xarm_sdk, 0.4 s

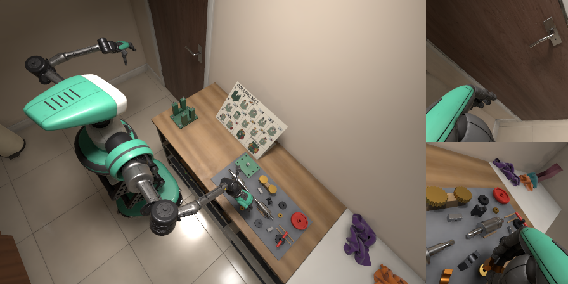R 367 -635 104, -3 -3 -100, 47 -88 1, 11, tips 15 34 124, 21 60 125, 4 59 126, -12 83 125, -27 91 108. L 384 485 258, 18 11 -98, -85 -48 -21, 96, tips 15 12 123, 21 -106 124, 4 -106 125, -13 -107 122, -28 -104 102. Base. Camera 42 -647 1187, 35 31 -88, 76 -64 7
right.set_servo_cartesian([367.2, -634.8, 104.5, 179.5, 2.2, 28.1])
right.set_gripper_position(95)
right.move_thumb(15.3, 33.9, 124.4)
right.move_index(21.0, 59.8, 125.3)
right.move_middle(3.9, 59.4, 125.7)
right.move_ring(-11.9, 83.3, 124.6)
right.move_little(-26.6, 91.3, 108.2)
left.set_servo_cartesian([383.6, 485.1, 257.9, -167.9, 0.4, -60.4])
left.set_gripper_position(850)
left.move_thumb(15.1, 12.0, 123.1)
left.move_index(21.1, -105.7, 124.2)
left.move_middle(4.0, -106.2, 125.3)
left.move_ring(-12.5, -106.9, 121.5)
left.move_little(-28.1, -104.4, 102.2)
base.move(0.0, 0.0, 0.0)

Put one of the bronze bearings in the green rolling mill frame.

right.set_servo_cartesian([380.2, -541.5, 165.6, 181.7, 1.3, 47.4])
right.set_gripper_position(0)
right.move_thumb(16.1, 44.0, 121.6)
right.move_index(21.1, 54.0, 124.1)
right.move_middle(4.0, 56.5, 124.2)
right.move_ring(-12.0, 85.6, 124.0)
right.move_little(-26.5, 92.2, 108.0)
left.set_servo_cartesian([383.7, 484.8, 258.0, -167.9, 0.4, -60.4])
